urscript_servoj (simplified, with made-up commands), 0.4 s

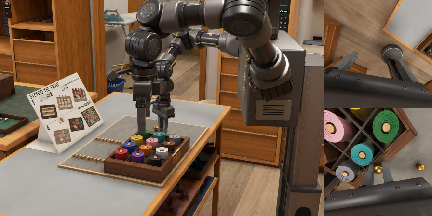R joints 91 46 -121 112 -61 -11 -66, 443 -326 90, 1 0 -100, 64 -77 0, 23. L joints -22 136 23 103 -72 39 128, 448 473 445, 0 0 -100, 0 -100 0, 110. Torso joints 874. Base. Camera 328 1629 894, 6 -94 -34, -100 -6 0
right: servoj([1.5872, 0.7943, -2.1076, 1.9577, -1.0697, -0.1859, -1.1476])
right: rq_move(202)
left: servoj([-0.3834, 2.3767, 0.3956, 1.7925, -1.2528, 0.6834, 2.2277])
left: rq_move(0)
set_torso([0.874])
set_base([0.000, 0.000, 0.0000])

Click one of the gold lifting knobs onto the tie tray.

right: servoj([1.5685, 0.7898, -2.1099, 1.9377, -1.0549, -0.1919, -1.1636])
right: rq_move(224)
left: servoj([-0.3901, 2.3821, 0.3975, 1.7857, -1.2512, 0.6865, 2.2270])
set_base([0.000, 0.000, 0.0004])
